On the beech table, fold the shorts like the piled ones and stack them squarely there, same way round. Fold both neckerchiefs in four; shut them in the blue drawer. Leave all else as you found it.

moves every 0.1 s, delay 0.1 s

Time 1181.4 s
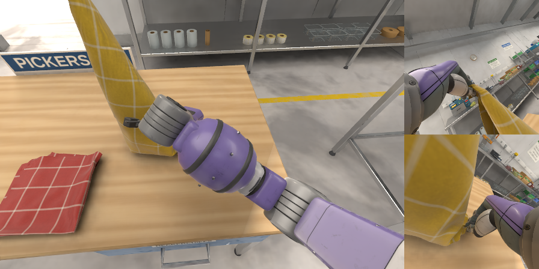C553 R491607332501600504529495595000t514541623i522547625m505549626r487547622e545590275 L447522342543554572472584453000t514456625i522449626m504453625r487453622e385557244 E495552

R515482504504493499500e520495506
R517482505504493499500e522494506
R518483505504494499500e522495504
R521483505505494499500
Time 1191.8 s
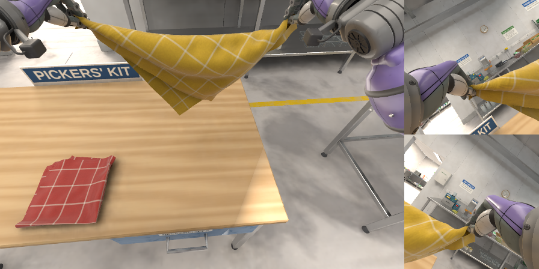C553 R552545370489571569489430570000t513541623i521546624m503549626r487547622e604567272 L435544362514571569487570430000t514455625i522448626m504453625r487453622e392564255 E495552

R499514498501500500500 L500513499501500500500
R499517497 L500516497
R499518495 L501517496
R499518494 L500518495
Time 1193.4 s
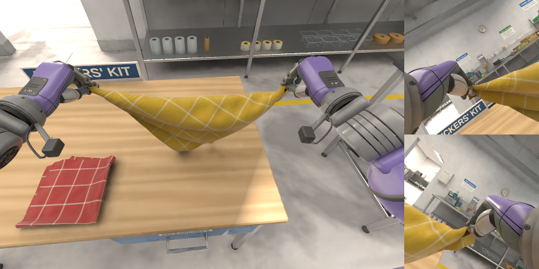C553 R554573344489570570489429570000t513541623i521546624m503549626r487547622e609580239 L437571337513570570487571431000t514455625i522448626m504453625r487453622e392576224 E495552

R501523480 L502523481
R502524481 L502523481
R501525481 L501523482
R501525482 L501523483
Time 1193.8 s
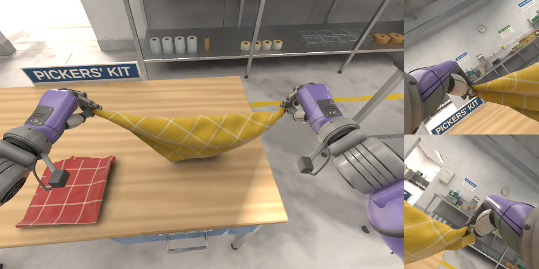C553 R554583336489571570489429570000t513541623i521546624m503549626r487547622e605583225 L438581329513570570487571431000t514455625i522448626m504453625r487453622e396580212 E495552

R501526482 L501524482
R502525482 L501523482
R502525482 L501524482
R501525483 L501524482
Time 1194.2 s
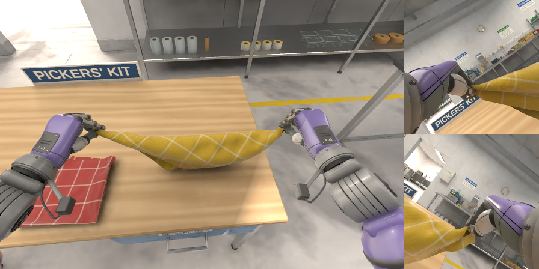C553 R555593328489571570489429570000t513541623i521546624m503549626r487547622e599586212 L438590321513570570487571431000t514455625i522448626m504453625r487453622e401582202 E495552

R501525484 L501523483
R501526484 L501524484
R501527484 L502525483
R501527484 L502524483
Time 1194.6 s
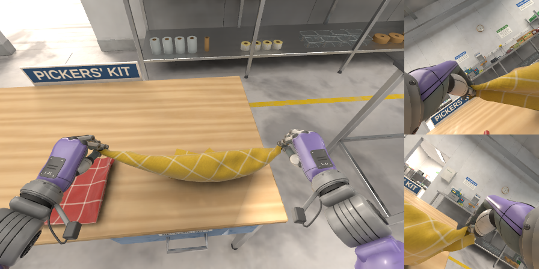C553 R555604321489571570489429570000t513541623i521546624m503549626r487547622e591587201 L438601314512570570487571431000t514455625i522448626m504453625r487453622e407583192 E495552

R501526484 L501524483
R501527485 L501524484
R501526486 L501523485
R501525487 L501522486
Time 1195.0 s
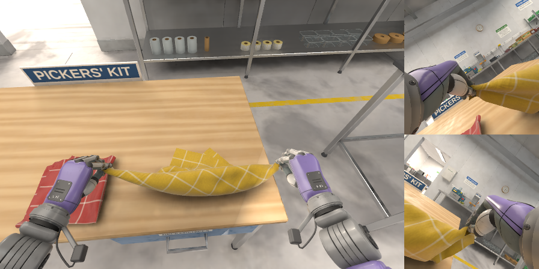C553 R556614315489570570489429570000t513541623i521546624m503549626r487547622e582588192 L439610307512571570487571431000t514455625i522448626m504453625r487453622e414583185 E495552

R501522489 L501521487
R501520490 L501519488
R501518492 L501516490
R500516493 L500514492
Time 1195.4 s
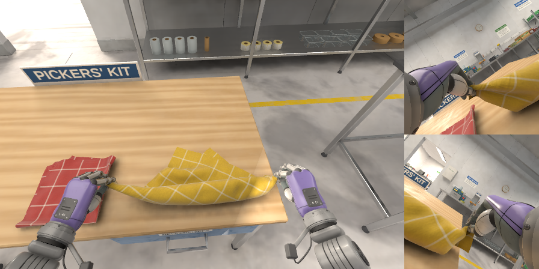C553 R556625309489570570489429570000t513541623i521546624m503549626r487547622e574589188 L440620301512570570486571431000t514455625i522448626m504453625r487453622e418584181 E495552

R500513494 L500512493
R500511495 L501510494
R501509496 L500508496
L500504498
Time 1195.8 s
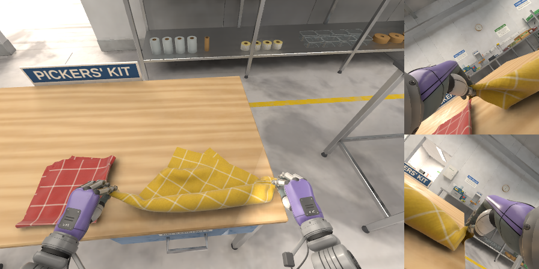C553 R556631306489570570489429570000t513541623i521546624m503549626r487547622e570590187 L440625298513571570487571431000t514455625i522448626m504453625r487453622e421584179 E495552

hold
hold
hold
Rt507532483i497483491m502489493r500502500
Rt504513494i499500499m501503498r499512501
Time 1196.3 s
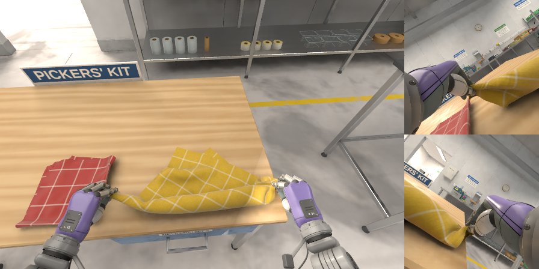C553 R556632306489571570489429570000t513541623i521546624m503549626r487547622e569590187 L440626297512571570487571431000t514455625i522448626m504453625r487453622e421584178 E495552

Rt503489500i500519501m500517499r499521501
Rt503478502i500525502m501518500r500521500
Rt504475502i499524500m501518499r501513499
Rt501485501i500514500m501511500r501508499
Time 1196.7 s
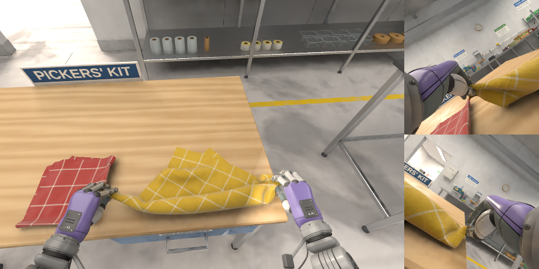C553 R556632306489571570489429570023t515528624i521566626m503566626r487568622e569590187 L440626297513571570487571431000t514455625i522448626m504453625r487453622e421584178 E495552

Rt500496500i500504500m501505500
hold
Ri500499500
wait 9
R506492498499499500500
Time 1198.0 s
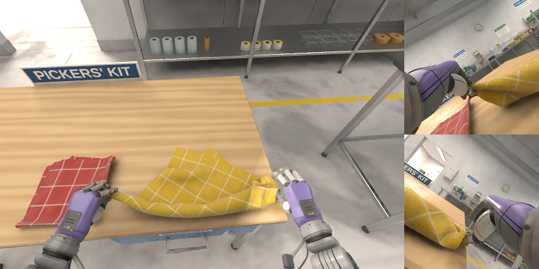C553 R556632306489571570489429570039t515520624i521573626m504573625r487574621e569590187 L440626297513571570487571431000t514455625i522448626m504453625r487453622e421584179 E495552

R512483495498497499500
R515479494497496499500
R514480495496496499500
R508487497
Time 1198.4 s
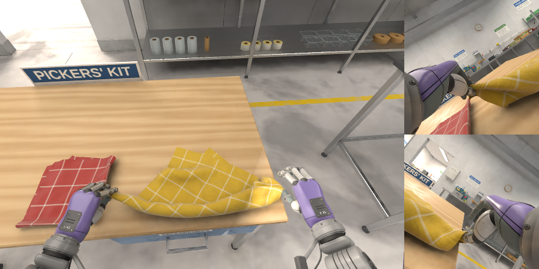C553 R560627304487573568486431571039t515520624i521573626m504573625r487574621e579585186 L440626297513571570487571431000t514455625i522448626m504453625r487453622e421584179 E495552

hold
hold
hold
R498498502499499500500
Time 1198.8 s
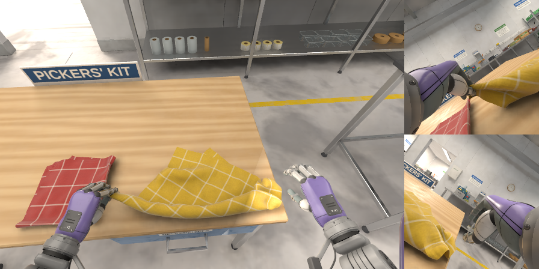C553 R562623303486574566484433572039t515520624i521573626m504573625r487574621e585581185 L440626297513571570487571431000t514455625i522448626m504453625r487453622e422584179 E495552

R495495505498497499500
R492492508496495498500
R489490509495493497500
R486489511494492497500
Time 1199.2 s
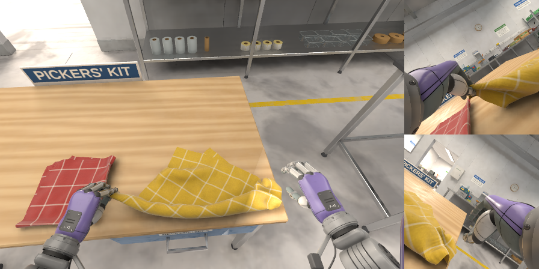C553 R560622305485576563480435574039t515520624i521573626m504573625r487574621e591579189 L440626297513571570487571431000t514455625i522448626m504453625r487453622e421584179 E495552

R483488513493491497500e546482541
R479488515492490496500e548478553
R476489516492489495500
R475491516491488495500
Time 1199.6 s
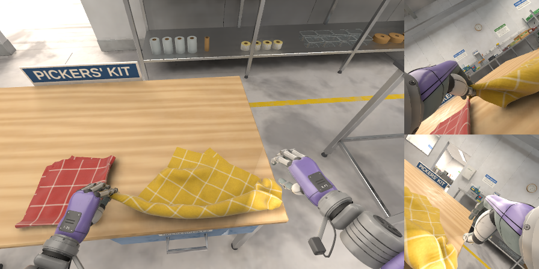C553 R553617310481583553467444576039t515520624i521573626m504573625r487574621e609572205 L440626297512571570487571431000t514455625i522448626m504453625r487453622e421584178 E495552

R474492516491488495500
R475494516491489495500
R474495516491489496500e503492552
R473496517491488496500e495500548
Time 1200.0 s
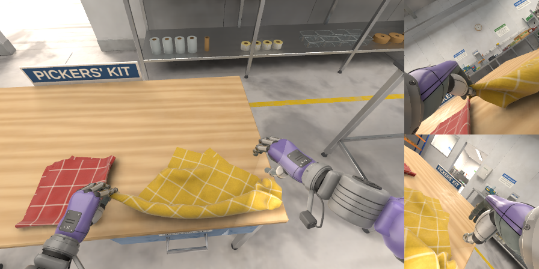C553 R544614315480589540453455576039t515520624i521573626m504573625r487574621e620563232 L440626297512571570486571431000t514455625i522448626m504453625r487453622e421584178 E495552

R471497517491488496500
R469498518492488495500
R468497518493488495500
R467500517494487495500
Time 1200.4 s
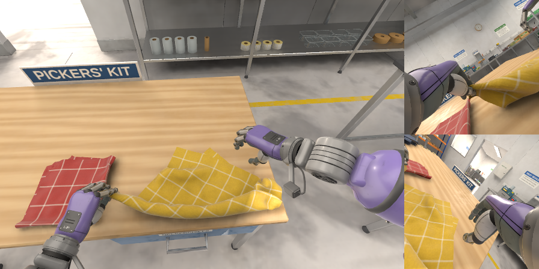C553 R531614322482596523436471571039t515520624i521573626m504573625r487574621e616565252 L440626297512571570487571431000t514455625i522448626m504453625r487453622e421584178 E495552

R466503517495487495500
R464506517496487495500
R463509516496487494500
R461512516496486494500
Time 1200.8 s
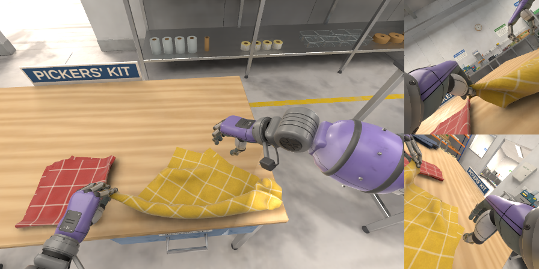C553 R517615329486598513422481560039t515520624i521573626m504573625r487574621e605570268 L440626297512571570487571431000t514455625i522448626m504453625r487453622e421584178 E495552

R461514516496487494500
R462515515497488494500
R465516514498489495500
R469516513498490496500
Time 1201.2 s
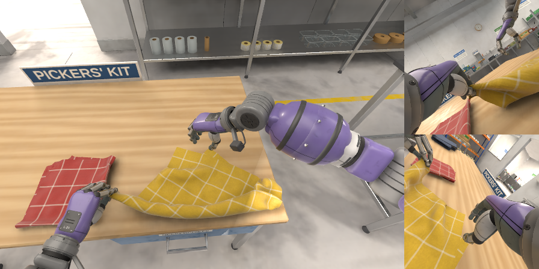C553 R501621335494600505411492544039t515520624i521573626m504573625r487574621e588574283 L440626297512571570487571431000t514455625i522448626m504453625r487453622e421584178 E495552

R473514511498492496500
R479510508498494497500
R484508506499495498500
R492504503
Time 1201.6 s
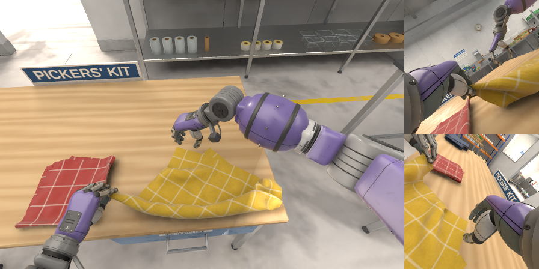C553 R489627340499600501406499533039t515520624i521573626m504573625r487574621e573574290 L440626297512571570487571431000t514455625i522448626m504453625r487453622e422584178 E495552

R497501501
hold
hold
R498511500
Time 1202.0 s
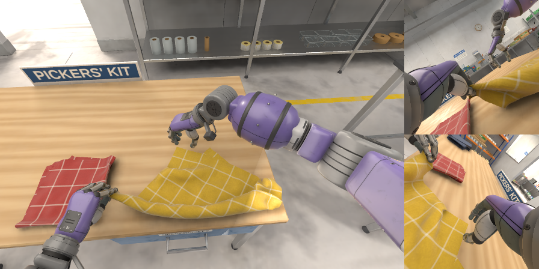C553 R487628340500600501405500531039t515520624i521573626m504573625r487574621e570574291 L440626297512571570487571431000t514455625i522448626m504453625r487453622e421584178 E495552

R496521500
R495526500500499500500
R496525501
R497517500
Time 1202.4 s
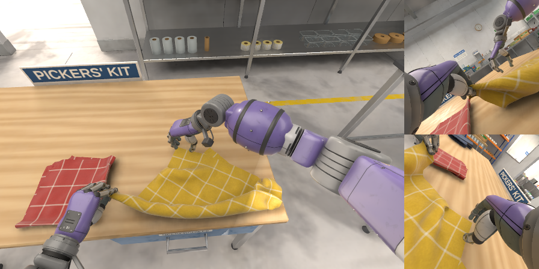C553 R486635341500600501405500530039t515520624i521573626m504573625r487574621e567577290 L440626297512571570487571431000t514455625i522448626m504453625r487453622e421584178 E495552

hold
hold
hold
R500501500
R500502500
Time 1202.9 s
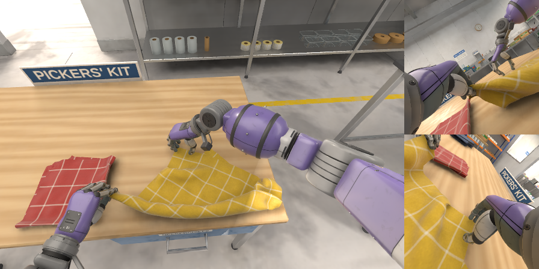C553 R485639341500600501405500530039t515520624i521573626m504573625r487574621e565578290 L440626297513571570486571431000t514455625i522448626m504453625r487453622e421584178 E495552

R500504500
R500504500
R500504500
R500504500
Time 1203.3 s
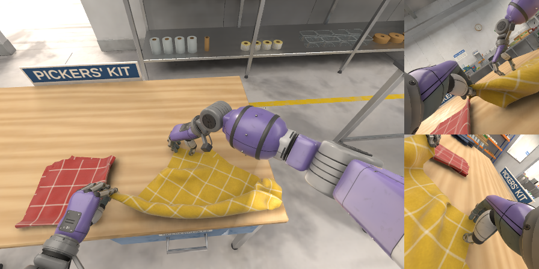C553 R485641341500600501405500530039t515520624i521573626m504573625r487574621e565579289 L440626297512571570487571431000t514455625i522448626m504453625r487453622e421584178 E495552

R500504500
R500504500
R500505500t499501500
hold
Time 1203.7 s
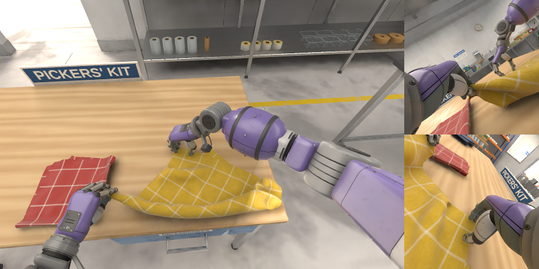C552 R485641341500600501405500530039t515519624i521573625m504573625r487574621e564579290 L440626297512571570486571431000t514455625i522448626m504453625r487453622e421584178 E495552

Rt499502500
Rt499503500
hold
R501504500t499504500
hold
Rm500501500
hold
Rt500506500i500495500m500495500r500495500
Rm500495500
Ri500495500m500495500
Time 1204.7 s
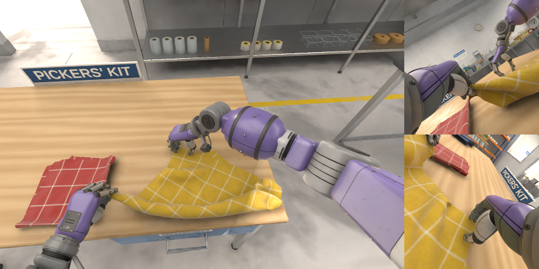C552 R485641341500600501405500530038t515520625i521573625m504573625r487574621e564579290 L440626297512571570487571431000t514455625i522448626m504453625r487453622e421584178 E495552

R501504499499500500500t500506500i500495500m500495500r500496500
Ri500495500m500495500r500496500
R501504500500500500500t501506500i500494500m500495500r500496500
R501504500t501507500i500494500m500495500r500496500
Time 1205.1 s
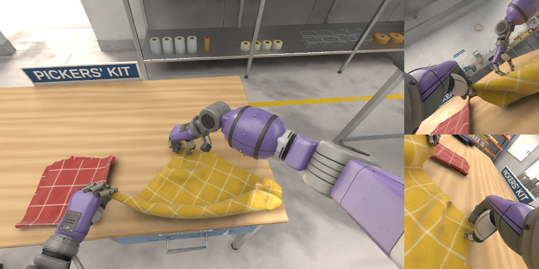C552 R485641341500600500405500530027t514524625i521566626m504566625r487568621e564579290 L440626297512571570486571431000t514455625i522448626m504453625r487453622e421584178 E495552

Ri500494500m500495500r500496500
Rt500507500i500494500m500495500r500496500
Rt500508499i500494500m500495500r500496500
Rt500508499i500494500m500495500r500496500
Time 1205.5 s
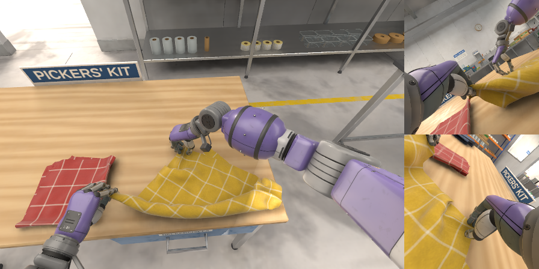C552 R485641341501600501405500530015t515529625i521558626m504559625r487562621e564579290 L440626297512571570486571431000t514455625i522448626m504453625r487453622e421584178 E495552

Rt501508500i500494500m500495500r500495500
Rt501506500i500493499m500495500r500495500
Rt500506500i500493498m500495500r500495500
Rt500508500m500494500r500495500
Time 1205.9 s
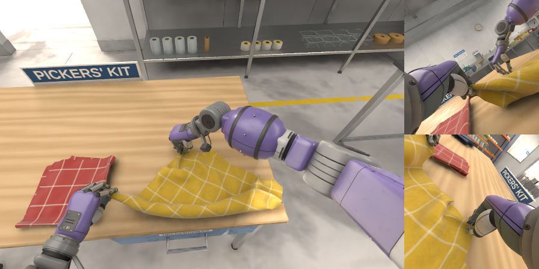C553 R485641341500600501405500530000t515537625i521552626m504553626r487556621e564579290 L440626297513571570487571431000t514455625i522448626m504453625r487453622e421584178 E495552

Rt500504499i500497499m500499499r500494500
Rt502520492i498488495m500495497r500494500
Rt505534483i497479490m501490494
Rt507543475i496473486m501487493
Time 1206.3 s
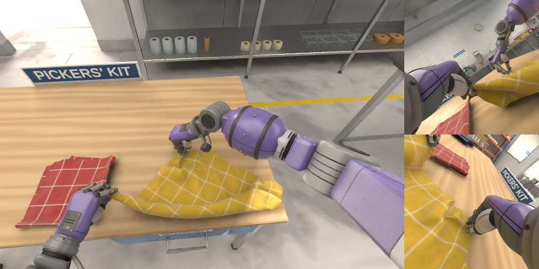C552 R485641341500600501405500530000t514539626i521551626m504551626r487549622e564579290 L440626297512571570486571431000t514455625i522448626m504453625r487453622e421584178 E495552

hold
hold
hold
R502499499500501500500 L500497503
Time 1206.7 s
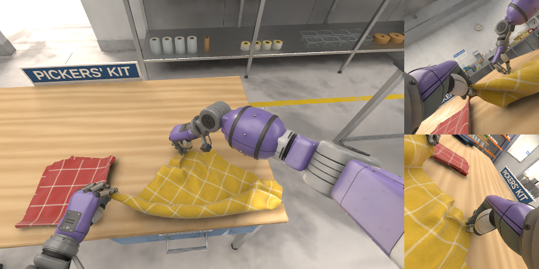C553 R485641341500600501405500530000t515540625i522550625m508550625r487547622e564579290 L440626297512571570486571431000t514455625i522448626m504453625r487453622e421584178 E495552

R504495499500503501500 L500493506
R505489501501504502500 L500490509
R505484501501505503500 L500488510
R507481502501506504500 L500486512
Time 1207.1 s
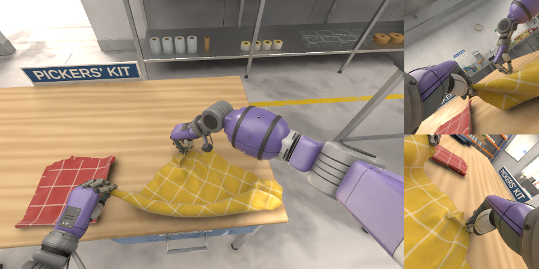C553 R486640341500600501405499532000t515540625i522550625m508550625r487547622e567579289 L440624298513571570487571431000t514455625i522448626m504453625r487453622e420584179 E495552

R508479502501506504500 L500483514
R510476503501507504500 L500481516
R511474503502508504500 L500479518
R512472504502509505500 L501477520
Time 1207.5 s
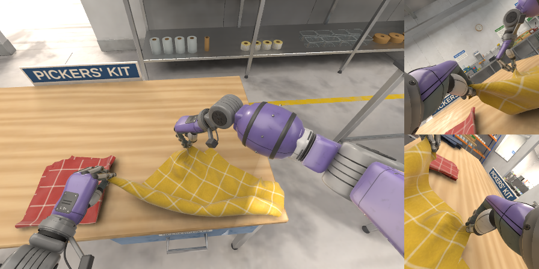C553 R489630342494600503409493542000t515540625i522550625m508550625r487547622e573578287 L440616305513571570487571431000t514455625i522448626m504453625r487453622e416585184 E495552

R514470505502509506500 L501475521
R516469506503509506500 L501473522501500500500
R517469507505509505500 L500472523501499500500
R519468508505509505500 L500471524501499500500
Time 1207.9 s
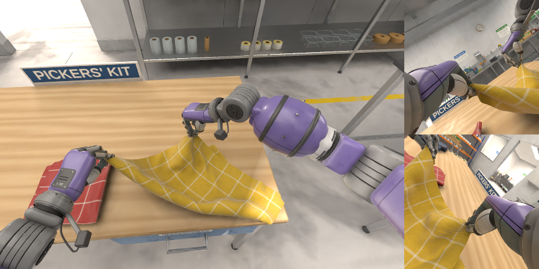C553 R495617344487599509416484553000t515540625i522550625m508549625r487547622e582576285 L440606314513570570487571431000t514455625i522448626m504453625r487453622e410586192 E495552

R520470508505509505500 L501472523501499499500
R520470509505509505500 L501471523501499499500e488500528
R521470511505509505500 L501471522501499500500e488499530
R521470512505509505500 L501471522502499500500e490499530
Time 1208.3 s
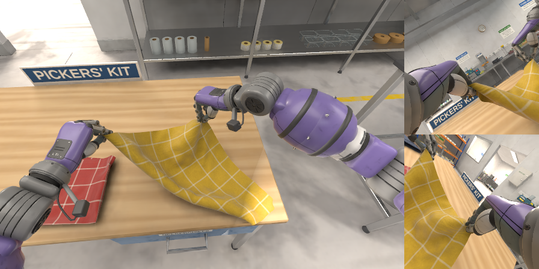C553 R503604348481596519426474562000t515540625i522550625m508549625r487547622e590574281 L440593324512569571488572432000t514455625i522448626m504453625r487453622e405587204 E495552

R522471512505509505500 L501472523
R522470512506509505500 L501470524501499500500
R522471513506509505500 L501471524501498500500
R521471513505509505500 L501472524
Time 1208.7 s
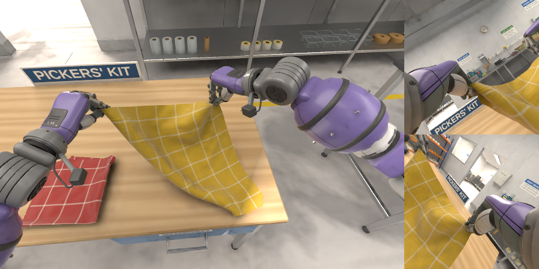C553 R512591354477593529437464568000t515540625i522550625m508549625r487547622e596571278 L441581334511568572489573433000t514455625i522448626m504453625r487453622e401586217 E495552

R521471513505509505500 L501473524501499500500
R520472513506509505500e509493496 L500473525501499500500
R518474513506509505500 L500475525501499500500
R517472512505509505500 L500475526501499500500
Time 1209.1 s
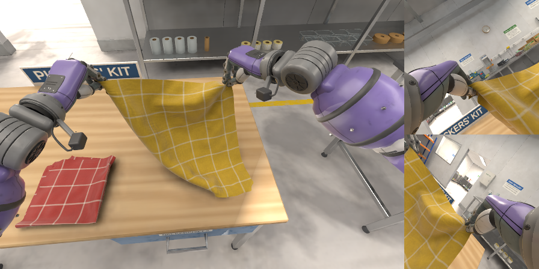C553 R520579359475589539449454573000t515540625i522550626m508549625r487547622e600568277 L441570344510567573490574433000t514455625i522448626m504453625r487453622e400584232 E495552

R516473512505508504500 L501476526
R514473514506508503500 L500476526502499500500
R512474516506508502500 L500477527
R511474519506507502500 L500477528502500499500
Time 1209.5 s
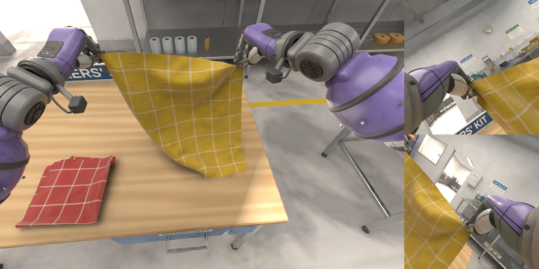C553 R527567365475584549461445574000t515540625i522550626m508549625r487547622e601567277 L441559355509566574491575434000t514455625i522448626m504453625r487453622e400581246 E495552

R509475521507507502500 L500478528
R508474523507507502500 L499478529501499500500
R507475525506507502500 L499477529502499500500
R505475527506507502500 L500478530502499500500
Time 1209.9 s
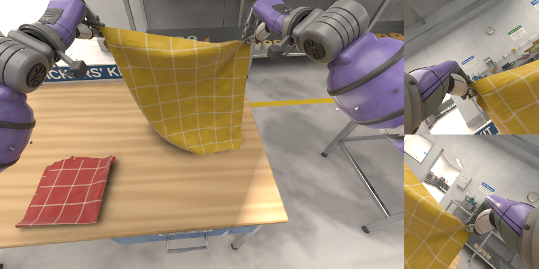C553 R531556374478578559470438572000t516540625i522550625m508549625r487547622e597566281 L441550368509565576492576436000t514455625i522448626m504453625r487453622e403576259 E495552

R504476528507507502500 L499479530
R503476529507507502500 L499480530501499500500
R502477529506507502500 L499480529502499500500
R501479528506507502500 L499483527
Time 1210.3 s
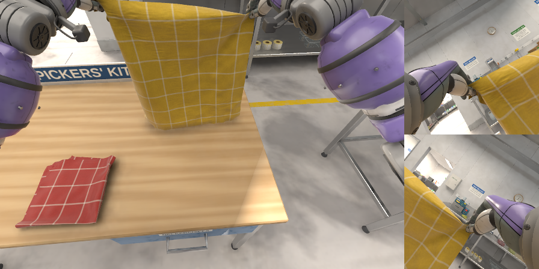C553 R533545386482572567479430569000t516540625i522550625m508549625r487547622e590565288 L441541380508564577493577437000t514455625i522448626m504453625r487453622e407569271 E495552

R501481526505506502500 L499484525
R500483523505505501500 L499486522501499499500
R500485521505505501500 L499487520
R500489518504504501500 L499491517501500500500
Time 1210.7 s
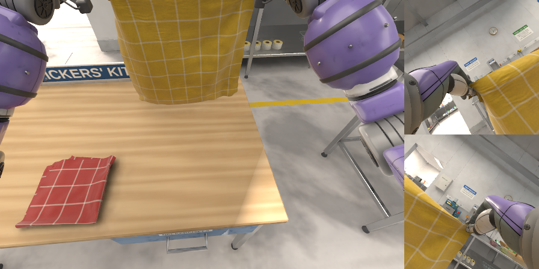C553 R534536398487566574487425565000t516540625i522550625m508548624r487547622e582562295 L440534391508562578493578438000t514455625i522448626m504453625r487453622e412563280 E495552

R499489516503503501500 L499491515
R499491513502503501500 L500493512501500500500
R500493510502502501500 L500494509501499500500
R500497505 L499497505
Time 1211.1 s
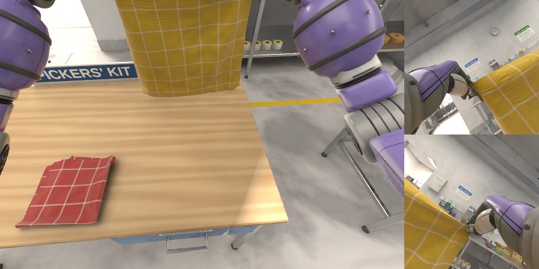C553 R534532405490563577491422562000t516539625i522550625m508548624r487547622e576559299 L440530398508562578493579439000t514455625i522448626m504453625r487453622e415558284 E495552

R500498502501501500500
R500499500
hold
hold
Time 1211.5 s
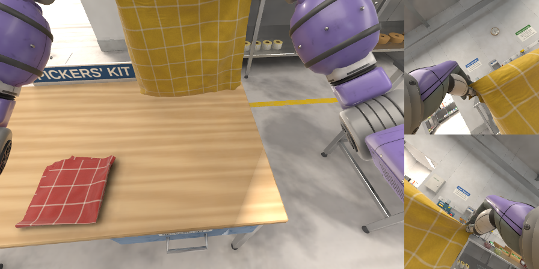C553 R534531407490562578492421561000t516539625i522550625m508548624r487547622e574559299 L440529399507561579494579439000t514455625i522448626m504453625r487453622e416557285 E495552

hold
hold
R501501500
Re504498500
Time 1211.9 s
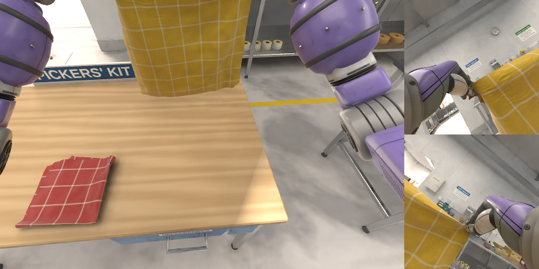C553 R534531407490562578492421561000t516539625i522550625m508548624r487547622e574559299 L440529399507561579494579439000t514455625i522448626m504453625r487453622e416557285 E495552

hold
hold
hold
L500500500
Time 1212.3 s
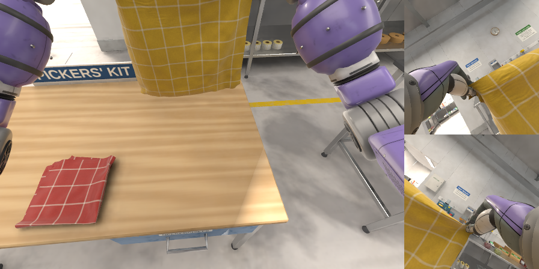C553 R534531407490562578492421561000t516540625i522550625m508548624r487547622e575558299 L440529399507561579494579439000t514455625i522448626m504453625r487453622e416557285 E495552

hold
hold
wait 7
R500500499497500500500 L500500500497499501500
R500500499494501499500 L500501500493498502500
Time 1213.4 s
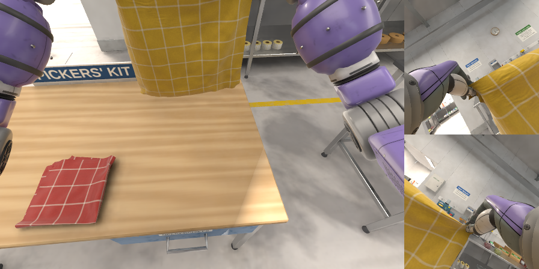C553 R534531407490562578492421561000t516540625i522550626m508548624r487547622e575558299 L440529399507561579494579439000t514455625i522448626m504453625r487453622e416557285 E495552

R501499499491501499500 L500501500489496504500
R500500499489501499500 L500502499487495505500
R500501499488501499500 L500501499486494505500
R500502499487502499500 L500502499485494506500
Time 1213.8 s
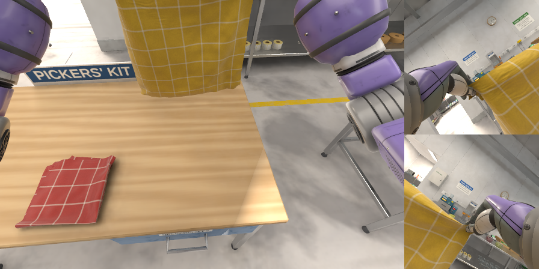C553 R534531406492569572492428569000t516540625i522550626m508548624r487547622e575554301 L440530399502570571493571430000t514455625i522448626m504453625r487453622e417552288 E495552

R501500499487502499500 L499502500484494506500
R501500499487501499500 L500502500485494506500
R501501499488501499500 L500501499485494505500
R501502499488502498500 L500502499486494505500
